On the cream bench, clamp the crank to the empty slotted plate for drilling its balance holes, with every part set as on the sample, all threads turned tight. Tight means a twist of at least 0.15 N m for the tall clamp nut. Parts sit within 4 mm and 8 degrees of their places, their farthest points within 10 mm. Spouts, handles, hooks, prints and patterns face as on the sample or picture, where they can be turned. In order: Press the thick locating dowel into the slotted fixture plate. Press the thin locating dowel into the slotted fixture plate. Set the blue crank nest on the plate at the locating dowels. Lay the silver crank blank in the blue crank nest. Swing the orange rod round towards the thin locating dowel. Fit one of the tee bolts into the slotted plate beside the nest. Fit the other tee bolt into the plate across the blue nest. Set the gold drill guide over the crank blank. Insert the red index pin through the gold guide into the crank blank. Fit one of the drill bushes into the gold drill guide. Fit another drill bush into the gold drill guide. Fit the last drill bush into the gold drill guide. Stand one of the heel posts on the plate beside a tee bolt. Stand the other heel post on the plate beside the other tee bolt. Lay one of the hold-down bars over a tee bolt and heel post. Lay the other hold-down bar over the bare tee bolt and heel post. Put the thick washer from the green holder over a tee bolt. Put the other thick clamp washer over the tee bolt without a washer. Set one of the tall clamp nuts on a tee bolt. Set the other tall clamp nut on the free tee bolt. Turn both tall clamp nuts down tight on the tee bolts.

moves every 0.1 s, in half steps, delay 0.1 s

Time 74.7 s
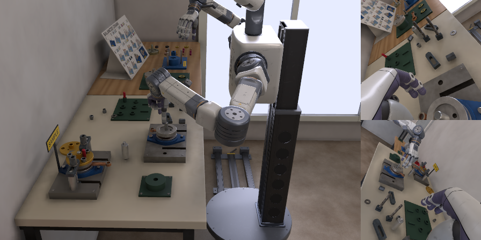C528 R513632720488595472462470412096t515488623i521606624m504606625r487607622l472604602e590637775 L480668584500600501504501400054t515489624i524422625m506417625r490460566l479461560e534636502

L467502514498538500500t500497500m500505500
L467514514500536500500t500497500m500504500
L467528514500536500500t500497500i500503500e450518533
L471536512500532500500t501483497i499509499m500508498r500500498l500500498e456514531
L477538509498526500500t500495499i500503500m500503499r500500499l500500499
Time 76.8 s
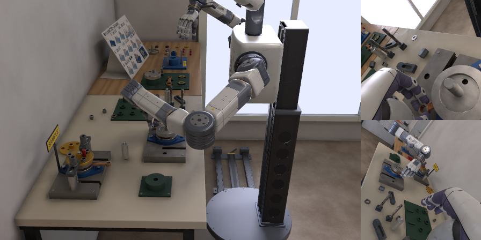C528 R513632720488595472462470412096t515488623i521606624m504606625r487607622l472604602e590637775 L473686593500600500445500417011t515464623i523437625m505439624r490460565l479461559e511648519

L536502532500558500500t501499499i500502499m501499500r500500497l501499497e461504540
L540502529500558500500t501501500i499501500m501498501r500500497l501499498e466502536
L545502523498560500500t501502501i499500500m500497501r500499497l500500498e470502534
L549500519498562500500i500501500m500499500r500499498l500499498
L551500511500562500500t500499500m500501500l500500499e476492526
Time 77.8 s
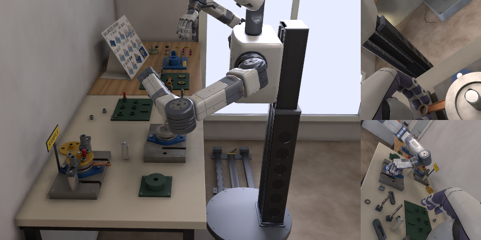C528 R513632720488595472462470412096t515488623i521606624m504606625r487607622l472604602e590637775 L496686600499600500400499509015t515468624i524438625m506438625r490459561l478460556e498637531

L540500473498560500500t500501500i500499500m500498500r500501502e487440509
L536500468500558500500e490430505
L535500462500560500500l500500501e496430506
Re500500500 L531498458500560500500t500502501i500499501r500500502l500500502e502440502
L523498457498558500500t500501500e504446498
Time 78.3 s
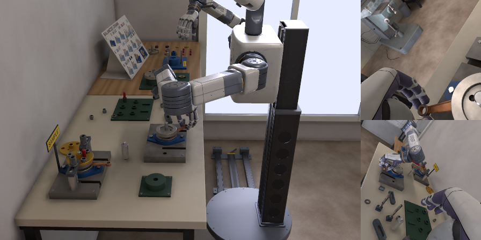C528 R513632720488595472462470412096t515488623i521606624m504606625r487607622l472604602e591636775 L506686592499600501420499560017t515469624i524437625m506437625r490460564l479461558e496621532

L515500463498546498500t500501500r500500502e506458498
L505498482498524498500l500500501e502474498
L502500496500506500500e500492502
hold
L498502500500500500500
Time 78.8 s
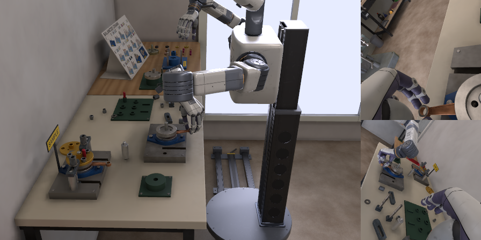C528 R513632720488595472462470412096t515488623i521606624m504606625r487607622l472604602e590637775 L509686586500600500438499579019t515470624i524436626m506437625r490460566l479461560e497615532

hold
L500500500
L500500500
L500500496500506500500
L501500488500516500500
L503500480500528500500e504482500
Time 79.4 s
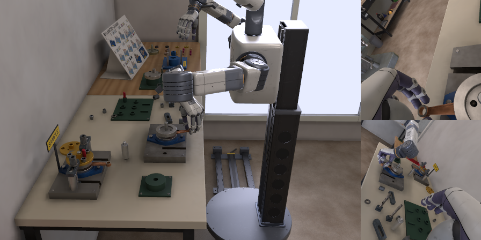C528 R513632720488595472462470412096t515488623i521606624m504606625r487607622l472604602e590637775 L509686586500600500441500580019t515470624i524436626m506437625r490460566l479461560e497615532

L504500474500536500500e508468497
L504500476500536500500e508474497
L501500480500530500500
L499500488500518500500
L500500494
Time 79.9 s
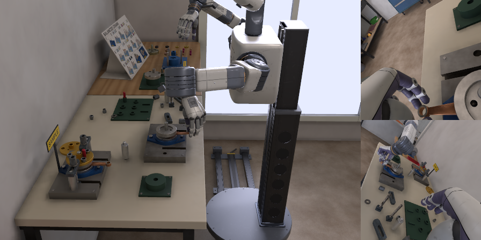C528 R513632720488595472462470412096t515488623i521606624m504606625r487607622l472604602e590637775 L509686580500600501465499594019t515470624i524436626m506437625r490460566l479461560e499611530

hold
hold
L498498500t500503500i500498499m500497500
L498494500t500514500i500486499m500485500
L500484504t500519500i500481500m500481500
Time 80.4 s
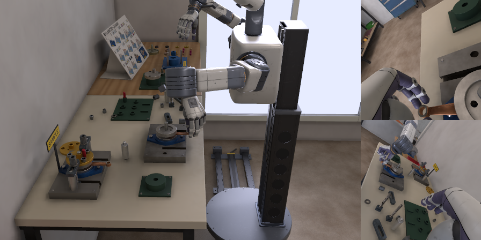C528 R513632720488595472462470412096t515488623i521606624m504606625r487607622l472604602e590637775 L509686580500600501466499594027t515474624i524433625m506432625r490460566l479461560e499611530

L499472510500498500500t500515500
L498466534500490500500m500493500
L494466560500482500500
L492472590498474500500e455480581
L489476609500468500500e453480599
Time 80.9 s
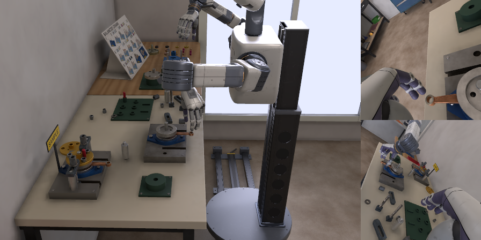C528 R513632720488595472462470412096t515488623i521606624m504606625r487607622l472604602e590637775 L508678591499600500455500589057t515489624i524417626m506417625r490460566l479461560e494606540

L488478617500466500500e459482604
L490478620500464500500e465490600
L490480618500464500500e472498594
L488480617502464500500e480496591
L488480617502464500500e486498587
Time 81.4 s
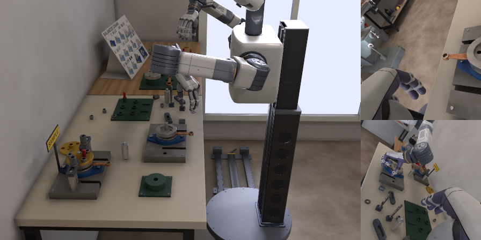C528 R513632720488595472462470412096t515488623i521606624m504606625r487607622l472604602e590637775 L506672622500600499430500571057t515489624i524417626m506417625r490460566l479461560e486603566

L488480617502464500500e492498588
L488480617502464500500e496500588
L488480617502466500500e500500586
L489488604502470500500e503506578
L492496584500474500500e500522558
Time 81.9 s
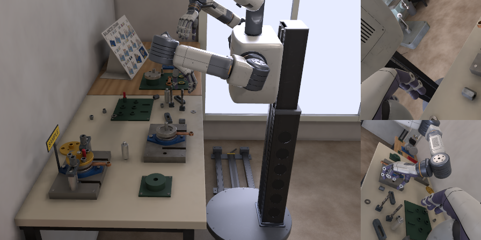C528 R513632720488595472462470412096t515488623i521606624m504606625r487607622l472604602e590637775 L503667653500600499411501545057t515489624i524417626m506417625r490460566l479461560e485603589

L494504554500482500500e498530536
L496508526e497524516
Le498512502
hold
hold
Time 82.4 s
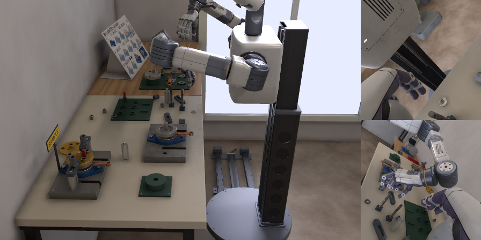C528 R513632720488595472462470412096t515488623i521606624m504606625r487607622l472604602e590637775 L502668658500600499408501540057t515489624i524417626m506417625r490460566l479461560e485608594

hold
hold
L498512500502498500500t500494500i500505500m500505500e496514498
L498526500e492532493
L498542500i500505500m500505500e490552493
L498552500t500496500i500505500m500505500e492558497
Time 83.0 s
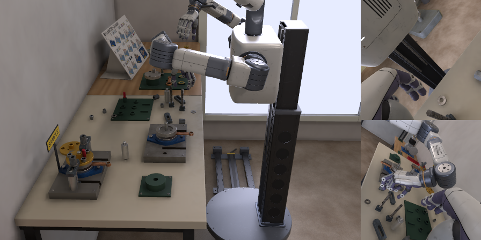C528 R513632720488595472462470412096t515488623i521606624m504606625r487607622l472604602e590637775 L502672659500600500408500539048t515485624i524422626m506421625r490460566l479461560e483614593

L500556500t500496500i500505500m500505500e494562500
Re498500500 L500550500i500506500m500504500e496562496
L500536500t500496500i500506500m500504500e496550498
Re500502500 L500520500t500496500i500506500m500504500e500532496
L500508500t500496500i500506500m500504500e500514500
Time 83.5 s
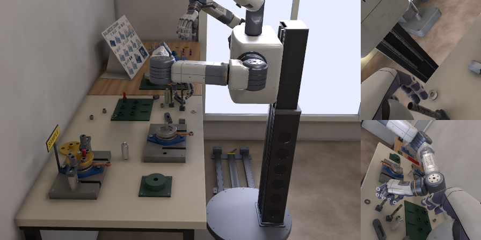C528 R513632720488595472462470412096t515488623i521606624m504606625r487607622l472604602e590637775 L502684658500600500408500539036t515479624i524430626m506428625r490460566l479461560e482627593

Lt500496500i500506500m500504500e500506498
Lt500496500i500506500m500504500
Lt500496500i500506500m500504500
Lt500495500i500506500m500504500
Lt500495500i500506500m500504500
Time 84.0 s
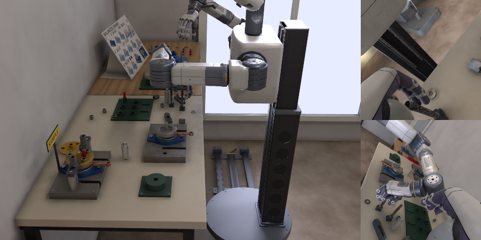C528 R513632720488595472462470412096t515488623i521606624m504606625r487607622l472604602e590637775 L502684658500600500408500539020t515473624i524440626m506435625r490460566l479461560e482628592

Lt500495500i500506500m500504500
Lt500495500i500506500m500504500
Lt500495500i500506499m500504500
Lt500495500m500505500
Lt500495500m500505500
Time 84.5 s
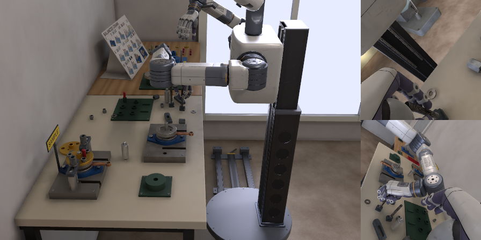C528 R513632720488595472462470412096t515488623i521606624m504606625r487607622l472604602e590637775 L502684658500600500408500539007t515466624i524448626m506441625r490460566l479461560e482628592

Lt500495500m500505500
Lt500498499m500501500
Lt500493497i499503499m500502498r500500499l500500499
Lt500488496i498505498m499504497r500500497l501500497
Lt501487496i498505498m499506497
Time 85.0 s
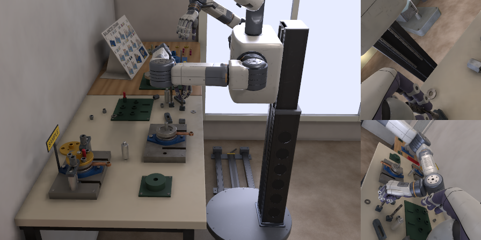C528 R513632720488595472462470412096t515488623i521606624m504606625r487607622l472604602e590637775 L502684658500600500408500539000t516462624i524451625m506442625r490460565l479461558e482628592

Lm500507497r500500497l501499497
L500498500t500491497m500508497r500500497l501500497
L500494500m500509496l500500498
L500480498r500500497l500500498
L502460496
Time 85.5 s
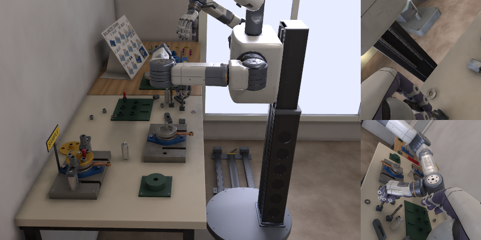C528 R513632720488595472462470412096t515488623i521606624m504606625r487607622l472604602e590637775 L502683658500600500408500539000t516460624i523452624m506442625r491460561l479461555e482627592

L503444486t499493497m500507496r499500497l500499498
L506436470500498500500t499494498m500507497r499499498l500499498e498460468
Re500498500 L508444446500496500500t500493497
L511464423500494500500t500491497i499503499m499508496r500499499l500499499
L513482401500494500500t501490497m499509496r500499499l500499499
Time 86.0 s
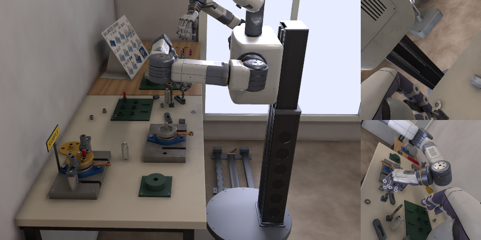C528 R513632720488595472462470413096t515488623i521606624m504606625r487607622l472604602e590637775 L503670650500600500407500538000t515461624i523452624m506442625r490459557l479460552e482619581

L515496391500494500500
L516498387500494500500r500499499l500499499e518500383
L516500387498494500500r500499499e526500383
L516500387498494500500e536500382
Re502496500 L516500387498494498500e544500383
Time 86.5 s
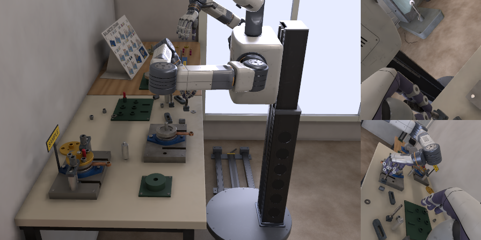C528 R513632720488595472462470413096t515488623i521606624m504606625r487607622l472604602e590637775 L507669622499600501405499532000t515461624i523452624m506443625r490458556l478458551e487620550

L515508395498494498500
L514520409498494500500
L511542431
L505558454500498500500
L502558476
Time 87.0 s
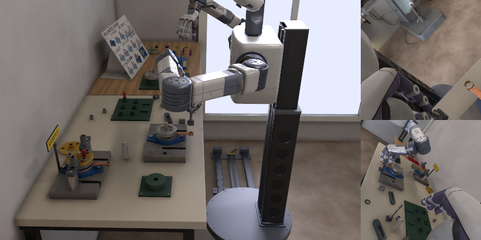C528 R513632720488595472462470412096t515488623i521606624m504606625r487607622l472604602e590637775 L510675599499600500404499528000t515461624i523452624m506443625r490458556l478458551e498625529

L501542490e507516490
L500522498
L500508500
Lt500491497r500499500
hold
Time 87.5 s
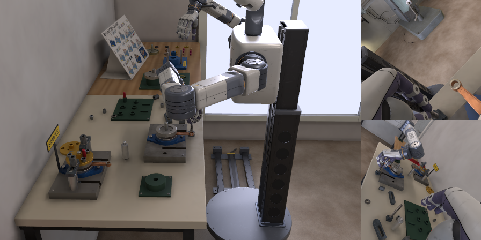C528 R513632720488595472462470412096t515488623i521606624m504606625r487607622l472604602e590637775 L511683597499600500404499528000t515461624i523452624m506443625r490458556l478458551e499628528

hold
L500498500500502500500
L500496500500504498500
L498496502500512498500
L498498502500518498500
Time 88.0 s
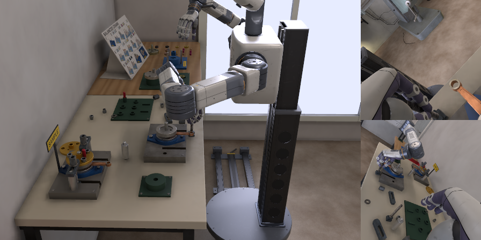C528 R513632720488595472462470412096t515488623i521606624m504606625r487607622l472604602e590637775 L510683597500600500405500530000t515461624i523452624m506443625r490457556l478458551e498628529

L498498502500524498500
L498498500500524496500
L498500500500518498500
L500500500500510498500
L500500500500506500500
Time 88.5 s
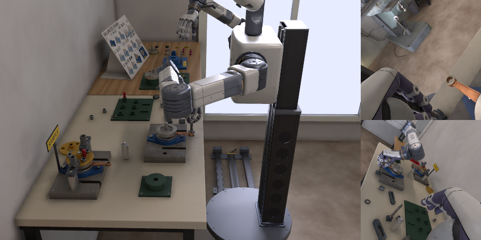C528 R513632720488595472462470412096t515488623i521606624m504606625r487607622l472604602e590637775 L510682597502600501411501546000t515461624i523452624m506443625r490457556l478458551e496628532

hold
hold
hold
L500498500500498498500e500492500
L496498500498498496500e498488502
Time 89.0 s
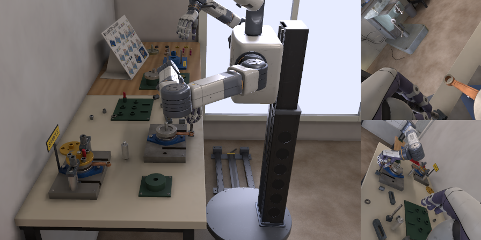C528 R513632720488595472462470412096t515488623i521606624m504606625r487607622l472604602e590637775 L510682597502600501412502548000t515461624i523452624m506443625r490457556l478458551e496628533

L492500501496498496500e494486506
L492500501496498496500t499492497e496484506
L492500501498498496500e495484508
Re498502500 L492498501
L490498501
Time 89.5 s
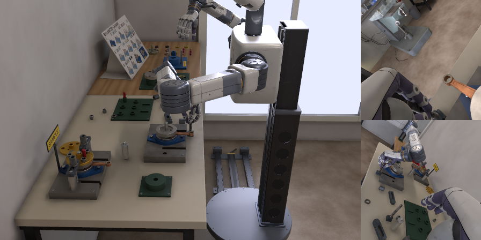C528 R513632720488595472462470412096t515488623i521606624m504606625r487607622l472604602e591636775 L508682597506600499411506546000t515461624i523452624m506443625r490457556l478458551e495625534

L490500499
L490498499
L490500499
hold
L496498502
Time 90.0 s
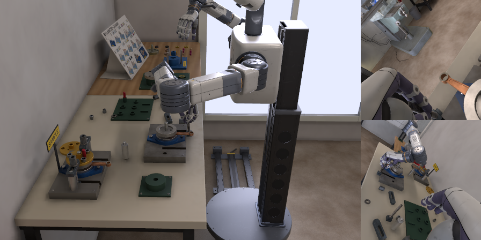C528 R513632720488595472462470412096t515488623i521606624m504606625r487607622l472604602e590637775 L506682597506600499411506546000t515461624i523453624m506443625r490457556l478458551e494625535

hold
Lm500509495
hold
hold
L500498500500500506500
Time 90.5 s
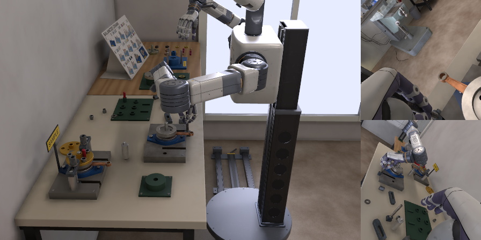C528 R513632720488595472462470412096t515488623i521606624m504606625r487607622l472604602e590637775 L506683597506600499411506546000t515461624i523453624m506443625r490457556l478458551e494625535

L500498500501500514500
L500498500502500524500
L498498500502500530500e507478490
L492498499500498528500
L484500499500498524500
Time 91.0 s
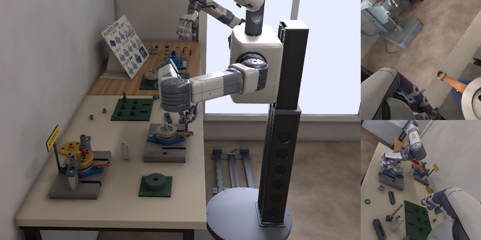C528 R513632720488595472462470412096t515488623i521606624m504606625r487607622l472604602e590637775 L505682597488599500412490546000t515462624i523453624m506443625r490457556l478458551e495622533

L474500500501500516500
L462500501501500512500t502488496m500507498
L454500501500500506500
L448500501
L450500503
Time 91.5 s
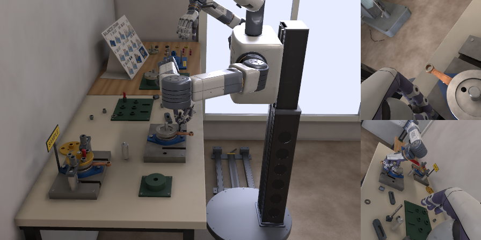C528 R513632720488595472462470412096t515488623i521606624m504606625r487607622l472604602e590637775 L496682597478598500413480545000t515461624i523453624m506441626r490457556l478458551e495621534

L454500503e493494512
L462500501
L472500500
L482502501500500502500
L488500501
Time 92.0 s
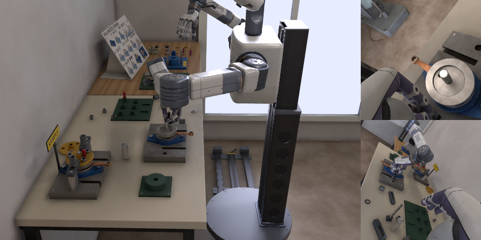C528 R513632720488595472462470412096t515488623i521606624m504606625r487607622l472604602e590637775 L486682598478598500413481546000t515461624i523453624m506441626r490457556l478458551e494621536

hold
L496500500
Lt501490497m500509496
hold
hold
